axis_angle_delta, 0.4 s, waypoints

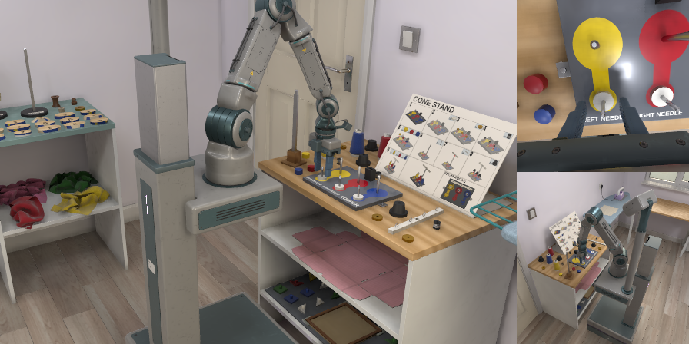R 413 -13 805, -1 0 -100, -1 -100 0, 46. Base. Camera -705 -1329 1524, 50 77 -39, 84 -54 1

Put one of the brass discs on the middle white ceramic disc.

position: 4.5 3.4 6.5; rotation: -0.98 0.21 0.05 0.1
base: 0.0 0.0 0.0
